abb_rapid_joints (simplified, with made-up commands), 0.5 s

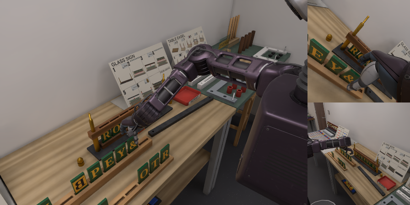R joints 88 20 -118 97 40 -67 106, 543 -27 124, 4 -2 -100, 99 -12 4, 66, tips 12 0 105, 19 80 106, 5 78 107, -9 40 88, -18 33 72. Torso joints 799. Base. Camera 85 403 729, 50 -65 -58, -80 -61 -1
MoveAbsJ [87.9,19.7,-118.2,97.1,40.4,-67.0,105.6], v10, fine, tool0;
g_MoveTo 66.5;
Set_thumb [12.4,-0.2,105.3];
Set_index [18.5,80.0,106.2];
Set_middle [4.7,77.7,106.6];
Set_ring [-9.5,39.8,87.7];
Set_little [-17.5,33.3,72.2];
Set_torso [799.0];
Set_base [0.0,0.0,0.0];

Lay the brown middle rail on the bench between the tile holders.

g_MoveTo 80.6;
Set_thumb [12.5,-10.7,102.8];
Set_index [17.6,88.7,104.2];
Set_middle [3.4,89.6,105.4];
Set_ring [-10.1,90.1,102.4];
Set_little [-23.3,87.8,86.5];
Set_base [0.2,0.1,0.0];
